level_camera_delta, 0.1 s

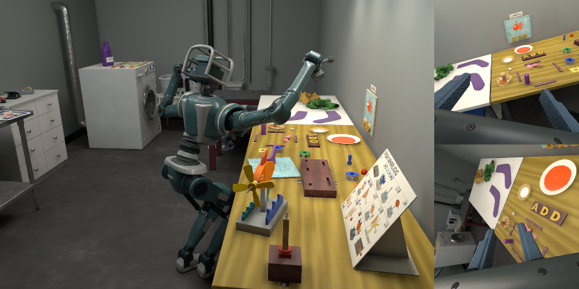R 474 305 1921, 21 54 82, 49 66 -56, 35. L -57 368 2436, 94 27 -19, -30 44 -85, 110. Base. Camera 709, -1 32 95, 100 3 0

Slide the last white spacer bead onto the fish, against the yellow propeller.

R500500500 L500500500 B523533532
